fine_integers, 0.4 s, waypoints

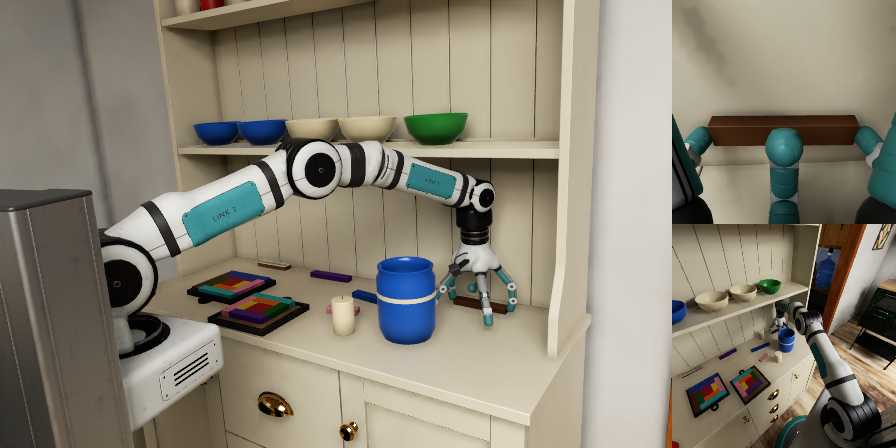R 696 -388 18, 6 0 -100, 91 42 6, 125, tips 0 -119 127, 111 -37 130, 42 58 147, 13 -17 93, -69 -22 146. Base. Camera -454 -653 489, 86 46 -23, 45 -89 -6
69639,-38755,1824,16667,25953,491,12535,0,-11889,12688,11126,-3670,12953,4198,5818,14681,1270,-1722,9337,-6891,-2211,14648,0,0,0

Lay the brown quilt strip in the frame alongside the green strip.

67951,-42153,4643,14777,25735,3490,11081,0,-11910,12766,11105,-3750,12960,3681,5371,14753,1276,-1725,9310,-6358,-1874,14729,-4,-16,1
